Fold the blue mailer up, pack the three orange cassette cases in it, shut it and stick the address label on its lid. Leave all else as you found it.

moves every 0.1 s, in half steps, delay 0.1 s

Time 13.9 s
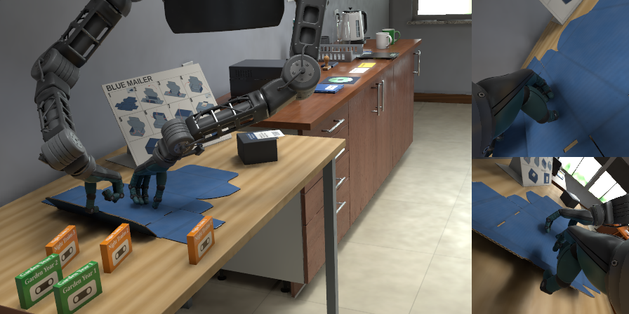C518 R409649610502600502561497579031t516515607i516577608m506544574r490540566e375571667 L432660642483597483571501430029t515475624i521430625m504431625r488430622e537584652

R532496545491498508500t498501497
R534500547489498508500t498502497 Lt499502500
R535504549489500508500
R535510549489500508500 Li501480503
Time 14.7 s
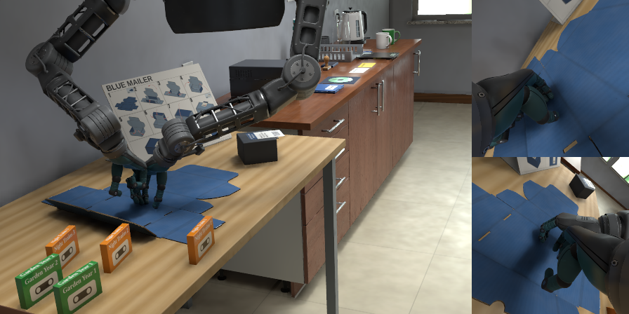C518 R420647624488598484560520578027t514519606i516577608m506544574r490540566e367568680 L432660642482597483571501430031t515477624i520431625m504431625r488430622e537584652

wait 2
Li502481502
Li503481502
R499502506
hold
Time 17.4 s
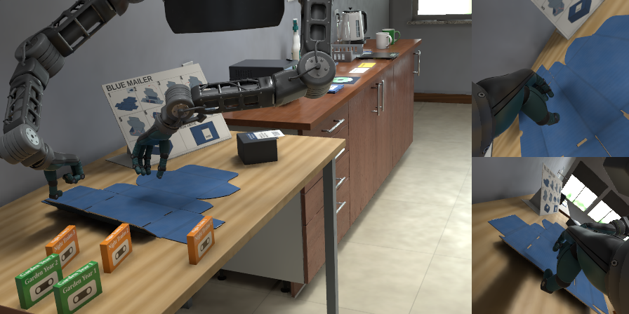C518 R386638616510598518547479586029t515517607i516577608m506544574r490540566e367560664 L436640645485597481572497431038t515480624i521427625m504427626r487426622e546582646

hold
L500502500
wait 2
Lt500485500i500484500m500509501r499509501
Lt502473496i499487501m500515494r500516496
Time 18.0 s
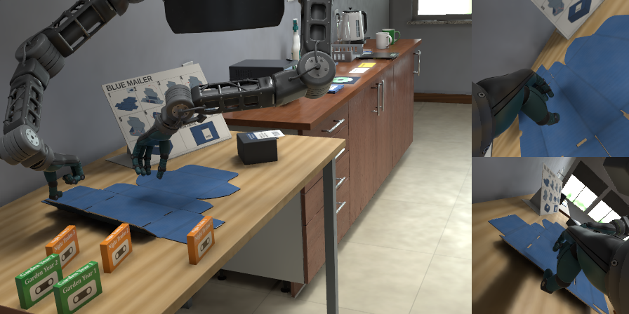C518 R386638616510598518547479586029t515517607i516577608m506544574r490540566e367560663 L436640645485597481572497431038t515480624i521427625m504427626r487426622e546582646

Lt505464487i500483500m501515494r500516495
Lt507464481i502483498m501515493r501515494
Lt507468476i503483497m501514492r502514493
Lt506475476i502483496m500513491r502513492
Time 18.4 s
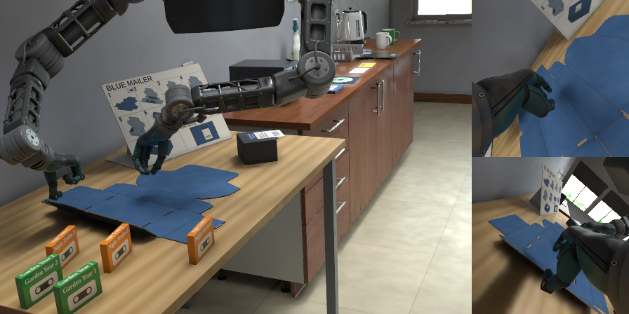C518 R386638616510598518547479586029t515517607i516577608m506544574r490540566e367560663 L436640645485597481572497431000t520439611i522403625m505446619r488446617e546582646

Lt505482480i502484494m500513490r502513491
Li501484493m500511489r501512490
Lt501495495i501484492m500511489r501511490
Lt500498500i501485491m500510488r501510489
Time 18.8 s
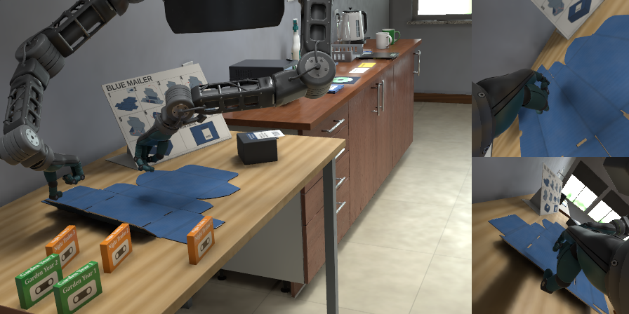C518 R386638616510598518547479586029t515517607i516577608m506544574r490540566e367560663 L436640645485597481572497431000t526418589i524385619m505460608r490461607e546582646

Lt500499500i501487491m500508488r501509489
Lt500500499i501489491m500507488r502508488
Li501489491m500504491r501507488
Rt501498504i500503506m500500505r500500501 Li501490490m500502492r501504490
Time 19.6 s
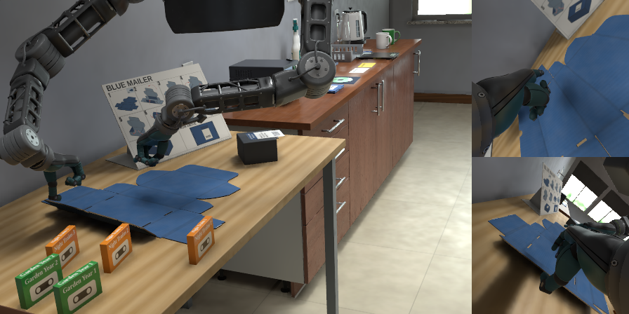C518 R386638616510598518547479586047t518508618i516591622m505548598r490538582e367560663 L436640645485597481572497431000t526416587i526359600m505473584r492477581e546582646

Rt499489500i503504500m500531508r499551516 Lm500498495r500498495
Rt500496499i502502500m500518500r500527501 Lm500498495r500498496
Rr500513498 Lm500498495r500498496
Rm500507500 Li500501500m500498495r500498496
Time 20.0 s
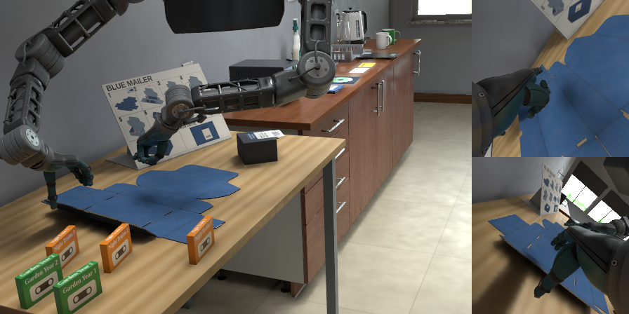C518 R386638616510598518547479586096t516488623i520605624m504599625r488600623e367560663 L436640645485597481572497431000t526416587i527354595m505470577r492475575e546582646

R500502500t500505501i500494501m500495500r500497499 L504498499500496500500m500497496r500498496
R500508500502500500500t500509501i500495501m500495500r500495500 L521488490501470506500i500502502m500497496r499498496
R502514502504500499500t500509501i500493501m500495500r500495500 L541476479502442512500m500497496r499498496
R504518501t500507500i500494500m500495500r500495500 L560476471502430514500m500497496r499498496
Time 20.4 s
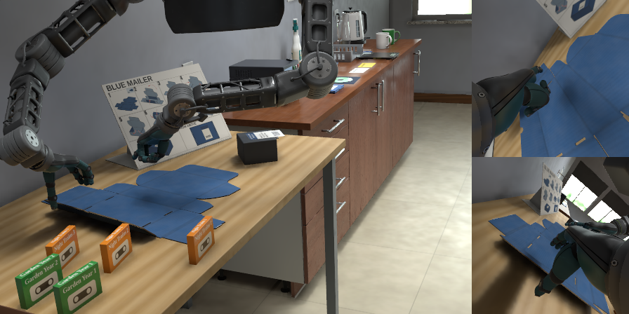C518 R385639616510598519547479586094t515492624i521601625m504601625r488601621e368561663 L437639644485597480578499437000t526416587i527356595m505467571r492472570e549583647

R502518502504500497500t500506500i500494500m500495500r500495500 L569480466502428514500m500497496r500497496
R500516500504500497500t500506500i500495500m500495500r500495500 L578484458502426514500m500497497r500497496
R500516500504500497500t500507500i500495500m500495500r500495500 L587486453502426514500m500497497r500497497
R500518502504500499500t500507500i500495500m500495500r500495500 L595488449500428514500m500497497r500497497
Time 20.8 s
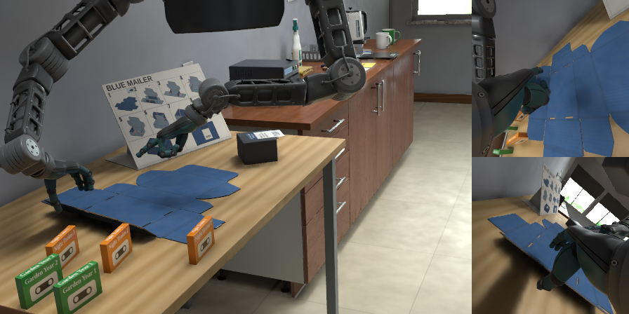C518 R386643616511597521546476585079t515501624i521594625m504596625r488596622e370563661 L452634636488596475599509486000t526416587i527357597m505463566r491469564e569589662

R500518502504500499500t500506500i500495500m500495500r500495500 L598490447500428514500r500497497
R500516502t500505500i500495500m500495500r500495500 L602492446502430512500r499497497
R503516504502500500500t500505500i500495500m500495500r500495500 L602494444502434512500r499497497
R503514506t500505500i500495500m500495500r500495500 L602496444500436512500
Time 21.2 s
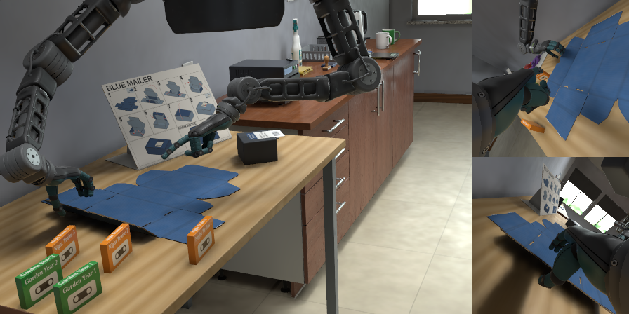C518 R386647617512596524546473584064t515509624i521587625m504589625r488589621e373565659 L476631623493595471588520544000t526416587i527357597m505460564r490464560e583592688

R505512507t500504500i500495500m500495500r500495500 L602496444500436510500
R508510509t500504500i500495500m500495500r500495500 L600496446502434510500
R508510509t500504500i500495500m500495500r500495500 L600496444502434512500
R505512507i500495500m500495500r500495500 L600498444502432512500
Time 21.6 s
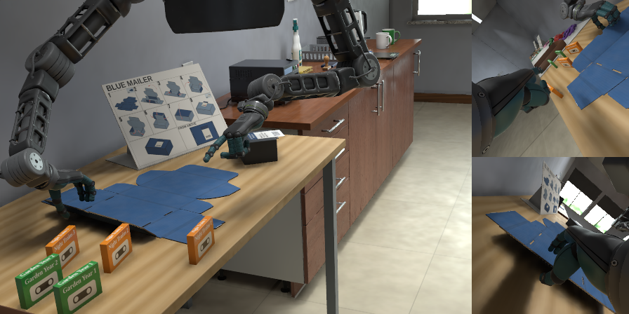C518 R387649618512596524546473584054t515514624i521582625m504584625r488583621e374566659 L495629613498595470560525576000t526416587i527357597m505460564r490463558e583591700

R505512507t500503500i500495500m500495500r500495500 L600498444502428512500
R505510507t500503500i500495500m500495500r500495500 L596498447502426514500
R505510507t500503500i500495500m500495500r499495500 L595500449504426513500e426514517
R507510507t500503500i500495500m500495500r499495500 L595500449504436510500e465512484
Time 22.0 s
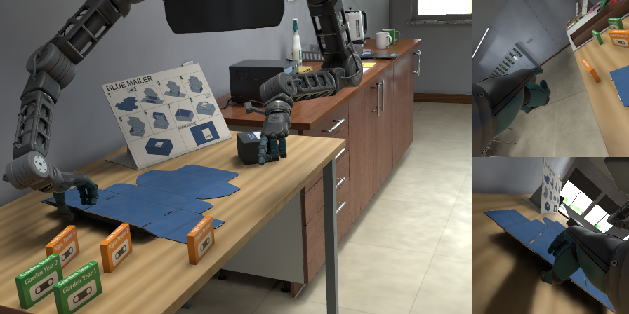C518 R389652620512596524546473584045t515517624i521576625m504578625r488577622e374567660 L517628601503596472512528595000t526416587i527357597m505460564r490463558e572593711

R507510507t500503500i500495500m500495500r500495500 L587500451501452508500e489508469
R508510509t500503500i500495500m500495500r500495500 L555500468501472504500e492506479
R506510509t500504500i500495500m500495500r500495500
R504510510t500498500i500495500m500495500r500495500 L498502500
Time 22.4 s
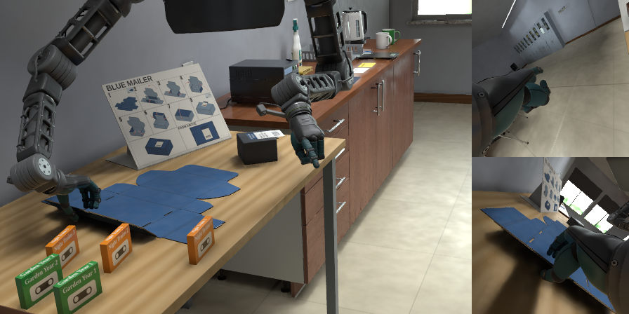C518 R390654621512596524546473584035t515521624i521569625m504571625r487571622e374568661 L534628592506597475475526593000t526416587i527357597m505460564r490463558e568595708

R507510507i500495500m500495500r500495500
R507510507i500495500m500495500r500495500
R506508509i500495500m500495500r500495500
Ri500495500m500495500r500495500
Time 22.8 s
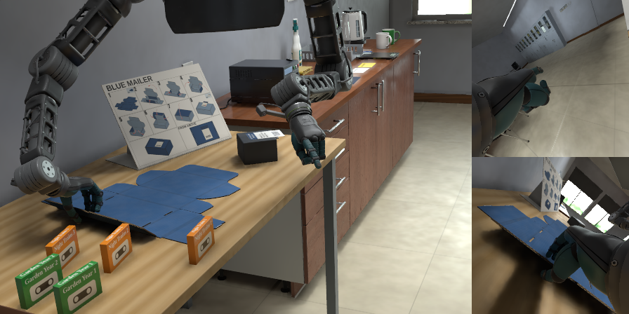C518 R391656623512596524546473584030t515519624i521563625m504565625r487565622e375569662 L534628592507597475475526593000t526416587i527357597m505460564r490463558e567595707

R500502502i500495500m500495500r500495500
Ri500495500m500495500r500495500
Ri500495500m500495500r500495500
Ri500494500m500495500r500495500
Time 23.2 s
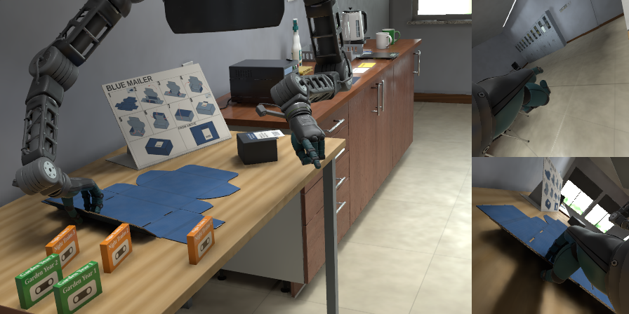C518 R392657624512596524546473584025t515519624i521557626m504559625r487559622e375569662 L534628592507597475475526593000t526416587i527357597m505460564r490463558e567595707

Rm500495500r500495500
Ri500500499m500495500r500495500
Rt500511499i500494498m500499499r500494500
Rt502526494i499486494m500496497
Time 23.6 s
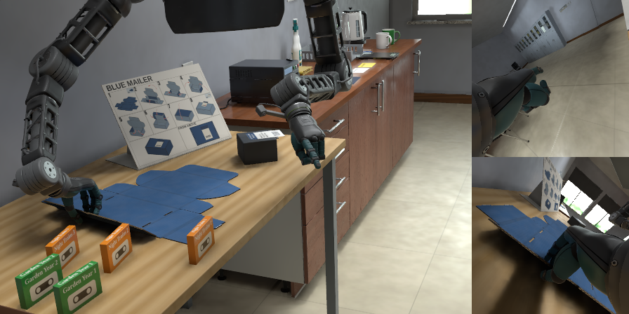C518 R392657624512596525546472584021t515518624i521555626m504553626r487552622e375569662 L534628592507597475475526593000t526416587i527357597m505460564r490463558e567595707

Rt503539487i499478490m500491494 L500498500
Rt504534486i498474486m501488493r502493497
Rt503526489i498474487m501487494r502492496
Ri498472486
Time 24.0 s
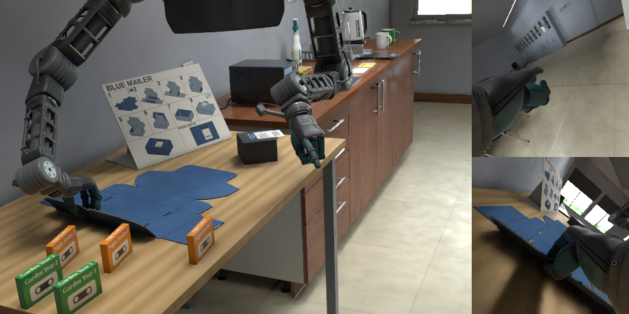C518 R392656624513596525546472584000t517536621i520551625m505551623r488547621e375569662 L534628592507597475475526593000t526416587i527357597m505460564r490463558e567595707

R498504498498500500500t502526488r501495497 L500500498
R501504504489500506500
R508498513470500515500
R518494519461496519500
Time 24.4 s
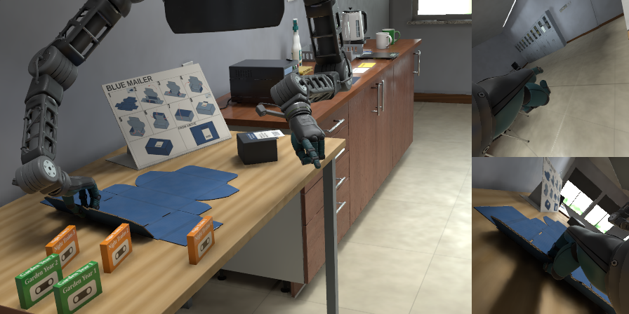C518 R392656624512597523546474585000t517535622i521549625m504548623r489545620e373568664 L534628591507597475475526593000t526416587i527357597m505460564r490463558e567595707

R530492521463492519500 L500500502
R551492512472482513500m501493496r499500500
R570496496487470504500
R581498476496466499500
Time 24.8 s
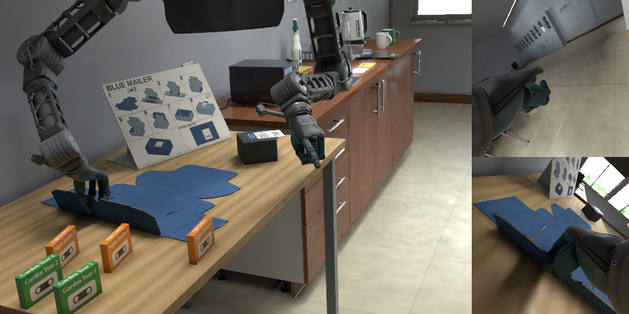C518 R398654627498600499542502591000t517534622i521548625m504546623r489543619e364562674 L534628592507597475475526593000t526416587i527357597m505460564r490463558e567595707

R585500463498470498500
R582500460498476500500t501528487i497475486r501499500
R580500460500482500500
R580500460500484500500
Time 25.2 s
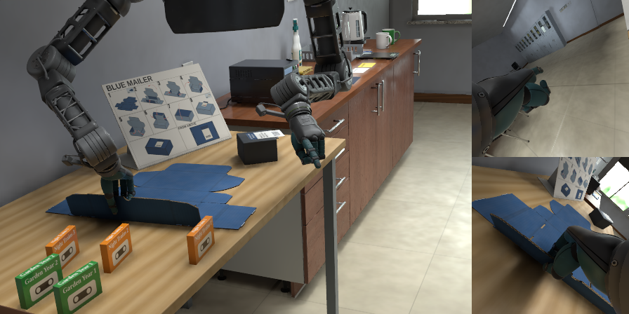C518 R415654620499600497521504598000t517534622i521548625m505547623r488544619e373570666 L534628592507597475475526593000t526416587i527357597m505460564r490463558e567595707

R580502460498484500500r500497498
R580502460498486500500
R583500463498490500500
R576500469498500500500
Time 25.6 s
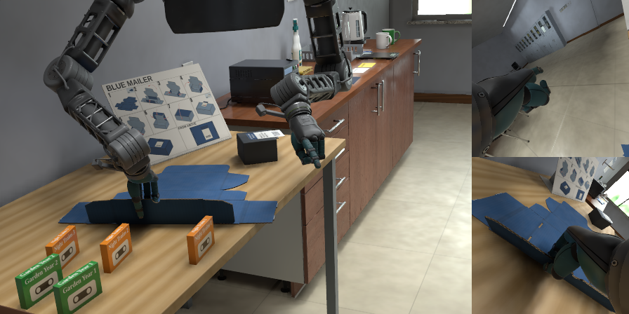C518 R433654611499600497509503600000t516534622i521547625m505547623r488545620e387575655 L534628592507597475475526593000t526416587i527357597m505460564r490463558e567595707

R557500476498514500500i497477487r502495498
R534500486500518500500
R513500494500512500500
hold
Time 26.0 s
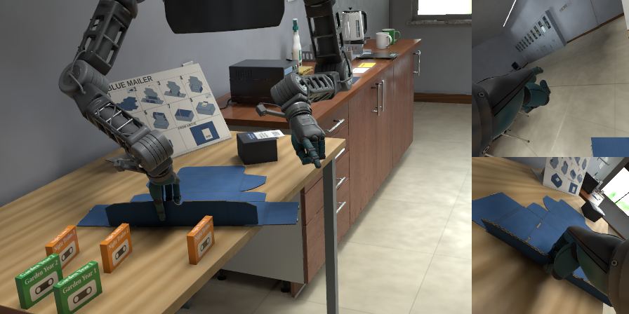C518 R446654606499600497515503599000t516534622i521547624m505547623r489545620e397578650 L534628592507597475475526593000t526416587i527357597m505460564r490463558e567595707

Rm500494497r501495497
hold
R500500500
hold
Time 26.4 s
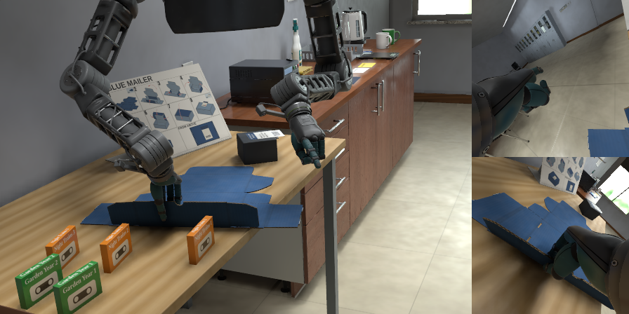C518 R446654606499600497516503599000t516534622i521547624m506547623r489545620e397578650 L534628592507597475475526593000t526416587i527357597m505460564r490463558e567595707

R500498500498500500500
hold
hold
R502500498r500494496
R504500497 B500500499
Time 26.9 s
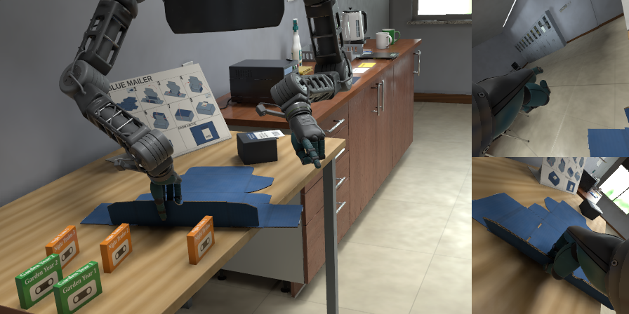C518 R446653606499600497516503599000t516534622i521547624m506547623r489545620e397578650 L534628592507597475475526593000t526416587i527357597m505460564r490463558e567595707

R506500497 B500500496
R510500496500498500500i497478488m499494497r502493496 B500500494
R513500494500496500500 B500500491
R517500491498496500500r503492496 B500500489
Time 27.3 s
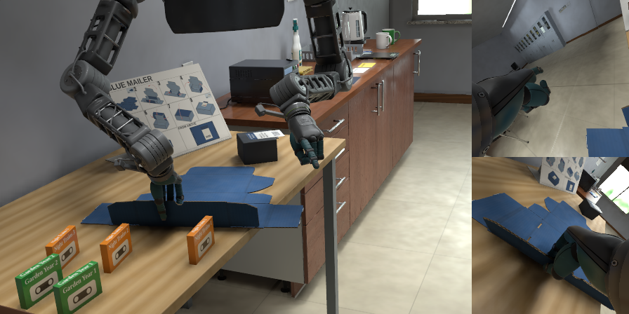C518 R446653606499600497516503599000t516533622i521547624m506547623r487544619e398578650 L533628591507597475476526593000t526416587i527357597m505460564r490463558e567595707

R519500491498496500500 B500500487
R521500490498494500500 B499500485
R525500490500494500500m499496498r504492495 B499500482
R527502489500494500500 B500500480
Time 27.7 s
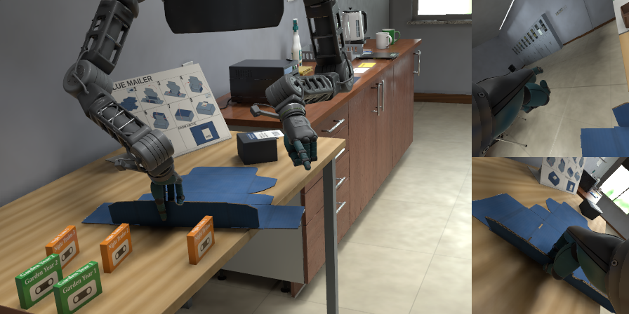C518 R446653606499600497515504599000t516533622i521546624m505546623r487543619e400578652 L528628590505597475480526594000t526416587i527357597m505460564r490463558e567595703

R530502487498492500500 B500500479
R530500485498492500500 B500500479
R530500487500492500500t501529487r504491494 B500500478
R532500486500492500500 B500500477
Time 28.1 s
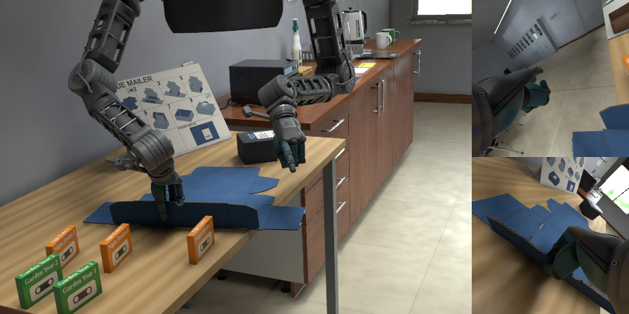C518 R446653606499600497516503599000t516533622i521547624m504546623r487543619e402578653 L521628588504597474485526595000t526416587i527357597m505460564r490463558e567595699

R532500486498490500500 B500500476
R532500484498490500500 B500500477
R532500486498492500500 B500500477
R532500486498492500500 B500500478
